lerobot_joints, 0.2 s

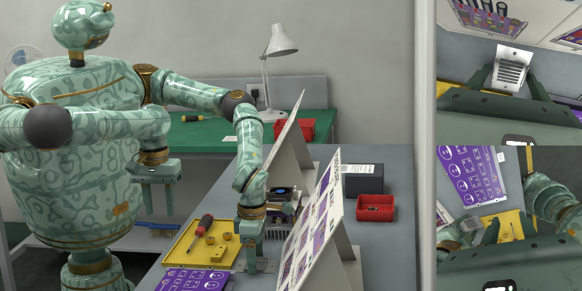R joints 110 27 -106 123 -112 91 -43, 361 -80 175, -1 -1 -100, -95 -32 1, 42. L joints 89 9 -111 67 114 -79 103, 529 54 14, -1 1 -100, 37 -93 -1, 80. Torso joints 334. Base. Camera 1336 -1172 754, -56 78 -29, 82 56 -8
{"right_j1.pos": 110.1, "right_j2.pos": 27.2, "right_j3.pos": -105.7, "right_j4.pos": 122.8, "right_j5.pos": -111.9, "right_j6.pos": 90.9, "right_j7.pos": -42.5, "right_grip.pos": 38, "left_j1.pos": 88.6, "left_j2.pos": 9.3, "left_j3.pos": -111.0, "left_j4.pos": 67.3, "left_j5.pos": 113.5, "left_j6.pos": -78.9, "left_j7.pos": 103.3, "left_grip.pos": 73, "t1.pos": 334.4, "forward.pos": 0.0, "left.pos": 0.0, "turn_left.pos": 0.0}

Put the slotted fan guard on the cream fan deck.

{"right_j1.pos": 110.1, "right_j2.pos": 27.2, "right_j3.pos": -105.7, "right_j4.pos": 122.8, "right_j5.pos": -111.9, "right_j6.pos": 90.9, "right_j7.pos": -42.6, "right_grip.pos": 38, "left_j1.pos": 88.5, "left_j2.pos": 9.2, "left_j3.pos": -111.0, "left_j4.pos": 67.0, "left_j5.pos": 113.5, "left_j6.pos": -78.8, "left_j7.pos": 103.0, "left_grip.pos": 73, "t1.pos": 334.4, "forward.pos": 0.0, "left.pos": -0.2, "turn_left.pos": 0.0}
